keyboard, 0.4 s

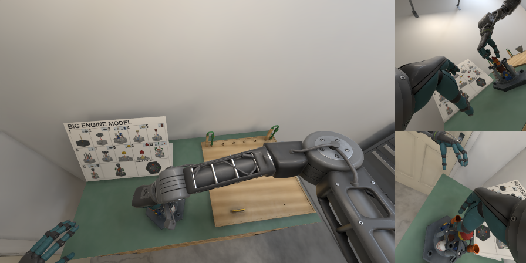R -162 567 118, 0 100 1, -100 0 6, 15, tips 15 25 124, 15 68 126, 6 44 74, -10 40 66. L -390 572 16, 34 64 68, -27 76 -58, 96, tips 15 12 123, 21 -106 124, 4 -106 125, -13 -107 122. Base. Camera 722, 0 78 62, 100 0 0

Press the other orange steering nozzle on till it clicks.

R> f6
